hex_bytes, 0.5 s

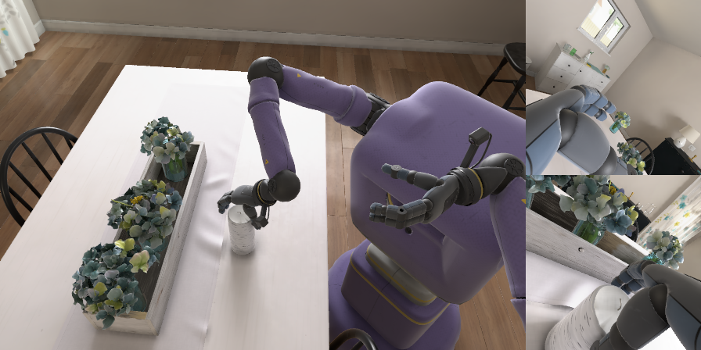R -54 803 598, -7 100 3, -86 -8 51, 83, tips 17 -12 104, 26 92 107, 7 92 107. L 202 477 410, -92 15 36, 36 0 93, 83, tips 17 11 104, 26 -92 107, 7 -92 107. Camera 933, 0 73 68, 100 -1 0

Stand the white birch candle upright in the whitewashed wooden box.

8027FE81080080080018280080080080075A80080075A8008007FF7FB800800800000800800800800800800800800800
